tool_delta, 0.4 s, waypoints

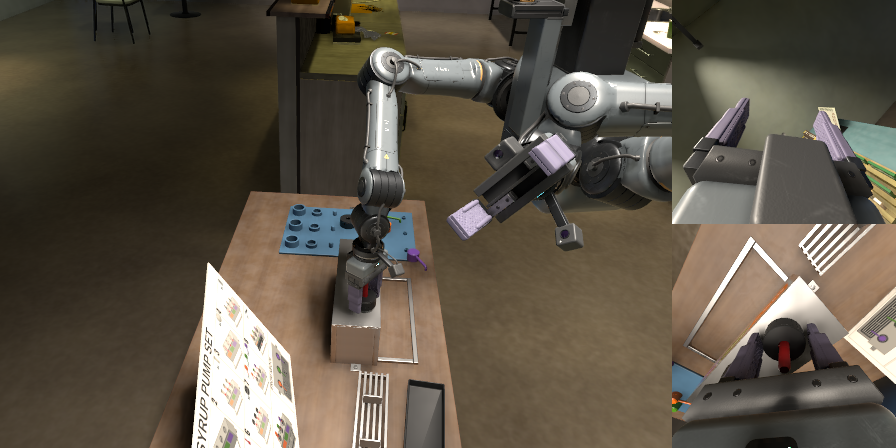R 90 823 1001, 0 100 0, -63 0 -78, 62. L 168 258 476, -52 -22 -82, -58 80 16, 94. Base. Camera 1748, 2 53 85, 100 -3 0

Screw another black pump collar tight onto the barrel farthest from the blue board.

R501500500500500445500 L500500500 B500500500
